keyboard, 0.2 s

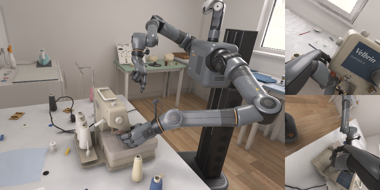R -26 312 910, -42 91 7, 52 30 -80, 0, tips 35 77 95, 30 110 121, 6 40 65, -13 38 60. L -50 447 643, -66 50 56, 55 -20 81, 18, tips 17 -22 124, 26 -70 125, 6 -44 75, -13 -40 67. Base. Camera 1312, 2 38 92, 100 -6 0

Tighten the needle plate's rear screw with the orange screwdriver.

L> d9 r1 s6
